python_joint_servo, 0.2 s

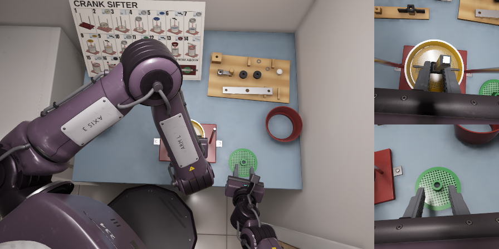R joints 68 41 -125 100 8 -29 -96, 481 -64 52, 56 43 -71, 60 -80 -1, 40. L joints 107 -6 -139 113 -67 -14 71, 407 130 146, 36 39 -85, 73 -69 0, 19. Torso joints 906. Base. Camera 272 -22 1109, 16 18 -97, 75 -66 0
right.servo_j([1.179, 0.707, -2.182, 1.750, 0.143, -0.508, -1.681])
right.gripper.move(0.040)
left.servo_j([1.860, -0.100, -2.430, 1.965, -1.177, -0.237, 1.234])
left.gripper.move(0.019)
torso.move(0.906)
base.move(0.000, 0.000, 0.000)

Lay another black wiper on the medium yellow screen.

right.servo_j([1.180, 0.709, -2.183, 1.752, 0.143, -0.509, -1.682])
left.servo_j([1.801, -0.091, -2.434, 1.929, -1.189, -0.278, 1.220])
left.gripper.move(0.000)
